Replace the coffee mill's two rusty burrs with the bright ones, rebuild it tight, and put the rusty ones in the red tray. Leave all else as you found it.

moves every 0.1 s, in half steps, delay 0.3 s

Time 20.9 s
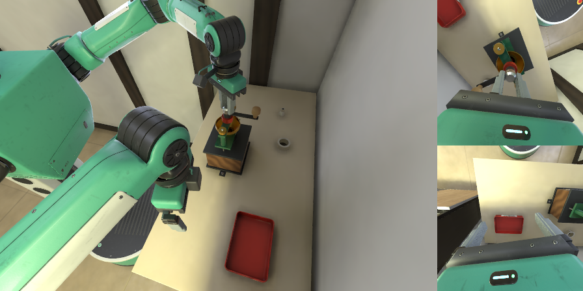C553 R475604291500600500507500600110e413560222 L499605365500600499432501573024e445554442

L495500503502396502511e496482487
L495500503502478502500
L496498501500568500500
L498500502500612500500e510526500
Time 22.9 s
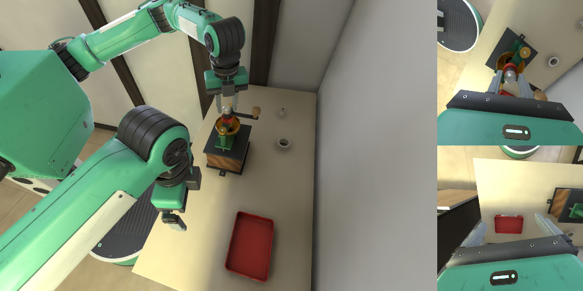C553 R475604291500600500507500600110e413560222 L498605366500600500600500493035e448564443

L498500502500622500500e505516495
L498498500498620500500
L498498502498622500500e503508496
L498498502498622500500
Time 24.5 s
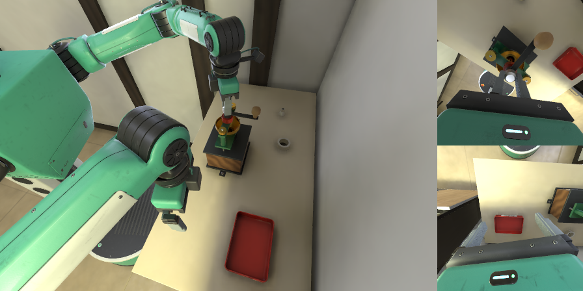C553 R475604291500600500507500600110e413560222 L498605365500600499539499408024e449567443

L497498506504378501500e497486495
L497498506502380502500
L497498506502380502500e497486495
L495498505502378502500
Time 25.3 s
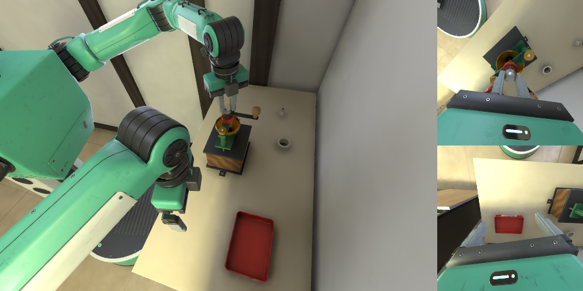C553 R475604291500600500507500600110e413560222 L499605365501600499587499550024e447562443

L493498505500380502500e497486493
L493498505500380502500
L493498505500378502500e495482495
L493498505500378502500
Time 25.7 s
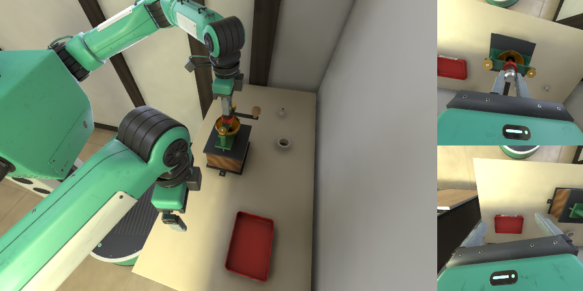C553 R475604291500600500507500600110e413560222 L499605365501600500504500600024e446557442

L493498503502380502500
L493498503502378502500e496480489
L493498503502378500500
L495498503502378500500
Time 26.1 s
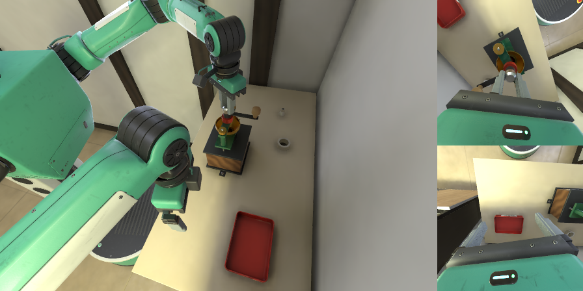C553 R475604291500600500507500600110e413560222 L499605365501600500433501574024e445554442

L495498503502388502500e494482487
L495498503500428502500
hold
hold
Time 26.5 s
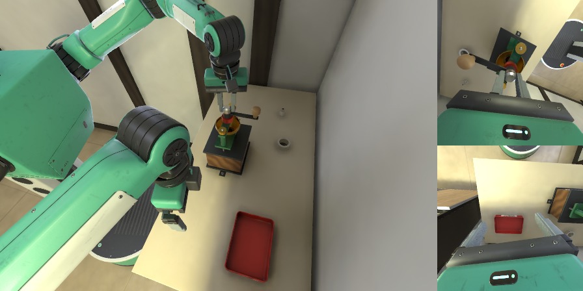C553 R475604291500600500507500600110e413560222 L499605365500600500400500494024e444550441

hold
L496498501500550502511
L496498501500598502500e511522498
L498498502500618500500
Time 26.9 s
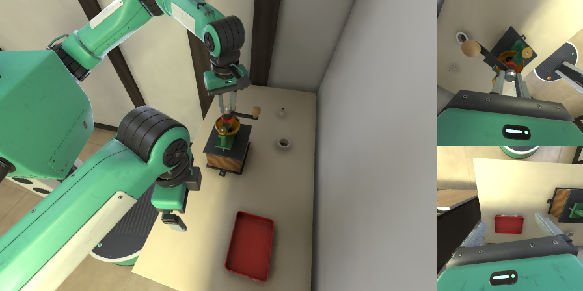C553 R475604291500600500507500600110e413560222 L499605365500600500404500473024e443548441

L498498502500620500500
L498500502500620502500e510526500
L498500502498620502500
L498498502498620500500e508520499
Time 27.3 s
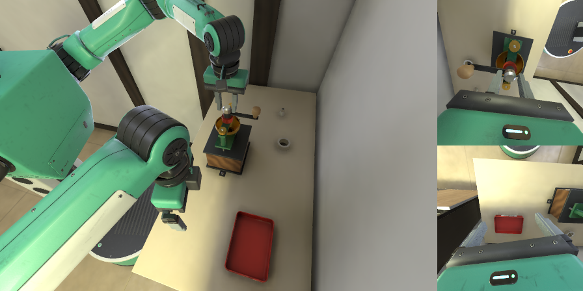C553 R475604291500600500507500600110e413560222 L498605365500600500413500549035e445552441

L498500502498620500500
L498498502498620500500e506518499
L498500502500620500500
L498496502500620500500
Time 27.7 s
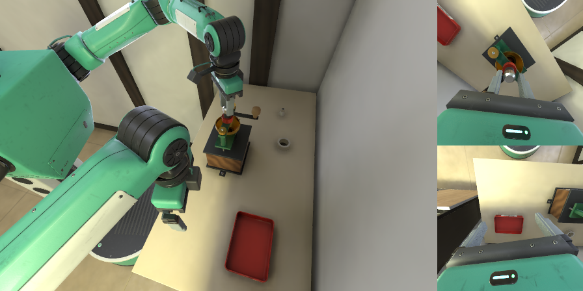C553 R475604291500600500507500600110e413560222 L499605365500600500472500596035e446556442

L498498500498620500500e507518497
L498498502498620500500
L498498502498620500500
L498500502500620500500e505516495
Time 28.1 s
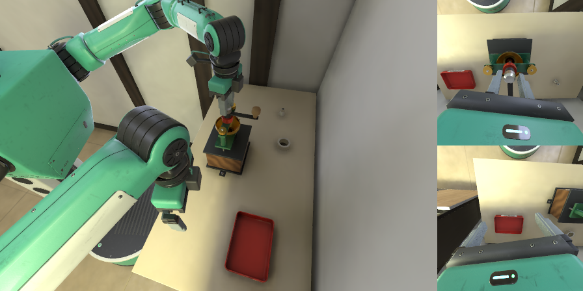C553 R475604291500600500507500600110e413560222 L499605365500600500566500576035e447560443

L498500502500620500500
L498496500498620500500e505514495
L498498502498618500500
L498498502498620500500e505512495
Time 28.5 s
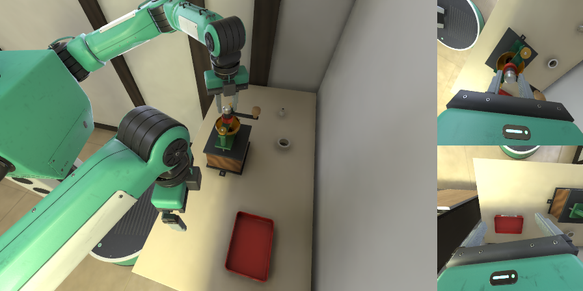C553 R475604291500600500507500600110e413560222 L499605366500600500600500508035e448563443

L498498502498620500500
L498498502498620498500e505514497
L496500501498618498500
L496498501500620500500e503510494
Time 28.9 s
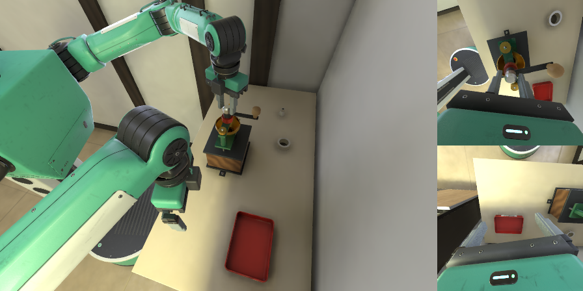C553 R475604291500600500507500600110e413560222 L499605366499600500569500428035e449566442

L498498502500620500500
L498498500498620500500e503510496
L498498502498602500464
L498498502500520500500
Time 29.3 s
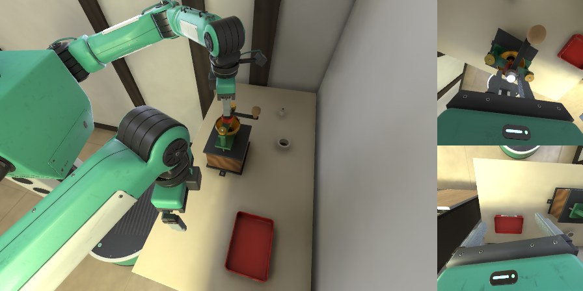C553 R475604291500600500507500600110e413560222 L498605366500600500488500401035e449568442

L498498502500432500500e501494496
L498498502500388500500
L497498504502378500500
L497498504502378500500e499490496
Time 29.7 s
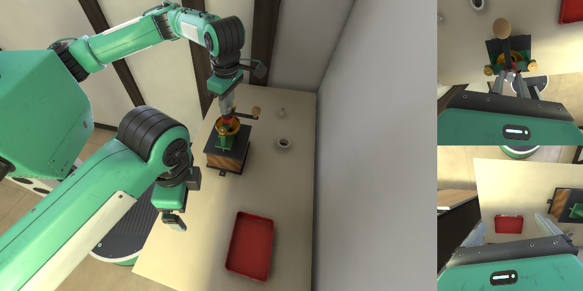C553 R475604291500600500507500600110e413560222 L498605365500600500451500413024e449569442

L499498504502378500500
L499498504502378500500e499488494
L497498506502378500500
L497498506504378501500e497484495
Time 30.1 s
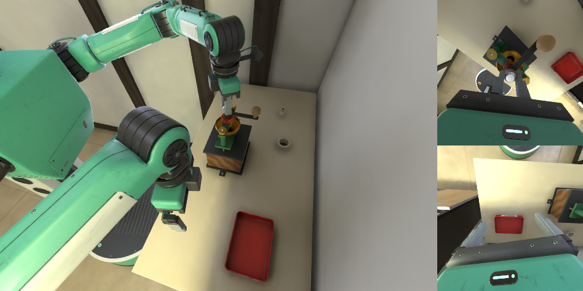C553 R475604291500600500507500600110e413560222 L498605365500600499536499407024e449567443

L497498506504378503500
L497498506502378502500
L497498506502380502500e499488494
L495498507502378502500
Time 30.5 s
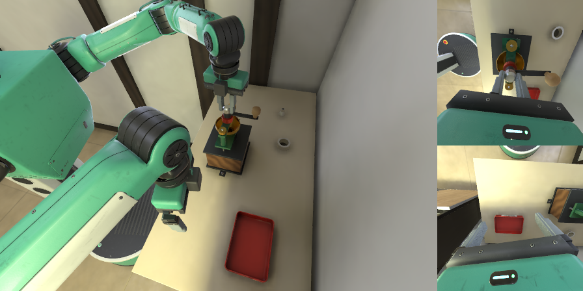C553 R475604291500600500507500600110e413560222 L499605365501600499596499470024e448565443

L495498507502378502500e497484493
L495498507502380502500e497484493
L495498505502380502500e497486493
L493498505502378502500
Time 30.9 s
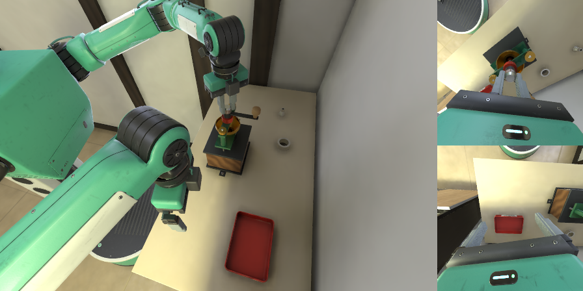C553 R475604291500600500507500600110e413560222 L499605365501600499583499556024e448562443

L493498505500378502500e497486493
L493498505500378502500
L493498505502378502500e495482493
L493498505502380502500
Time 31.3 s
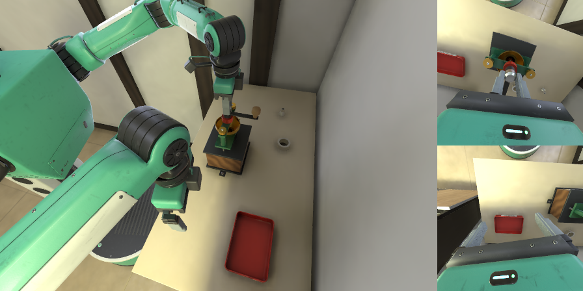C553 R475604291500600500507500600110e413560222 L499605365501600500497500600024e446557442

L493498503502378500500
L493498503502378500500e496480489
L493498503502378502500
L495498503502378502500e494478487
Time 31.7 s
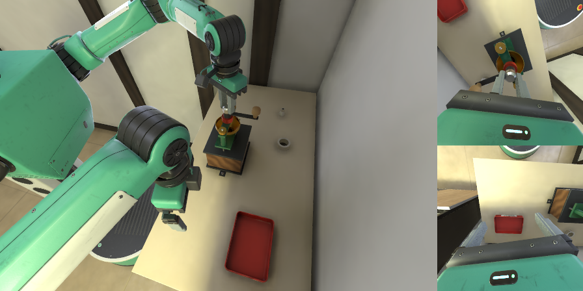C553 R475604291500600500507500600110e413560222 L499605365500600500420501560024e445553442

L495498503502396502511
L496498501502478502500
L496498501500568502500e509518497
L498500502500612500500
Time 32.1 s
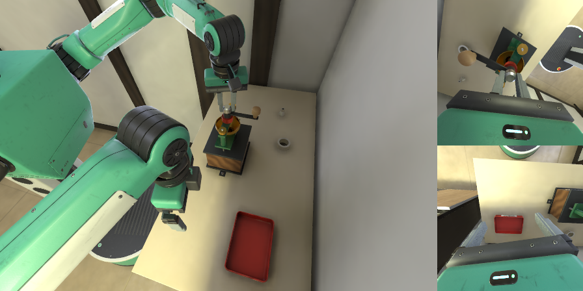C553 R475604291500600500507500600110e413560222 L499605365501600500401500486024e443549441

L500500502500622500500e510524500
L498500502498624500500
L498498502498622500500e508522499
L497498504500620500500
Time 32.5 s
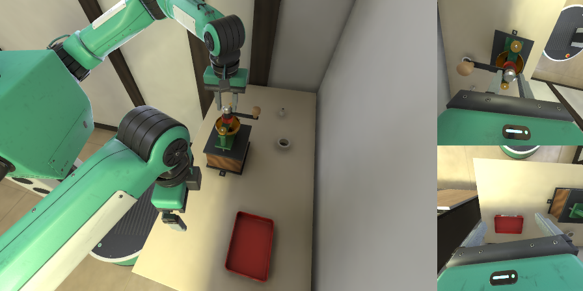C553 R475604291500600500507500600110e413560222 L498605366500600500406500533035e444551441

L498496502500620500500e509520495
L498498502498622500500
L498500502498620500500e509520497
L498500502500620500500
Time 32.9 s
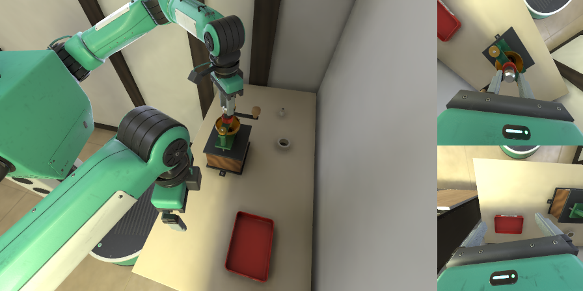C553 R475604291500600500507500600110e413560222 L499604366500600500478500598035e446556442

L496498499500622500500e507516493
L496498499500622500500
L498496502498622500500e507518495
L498498502498622500500
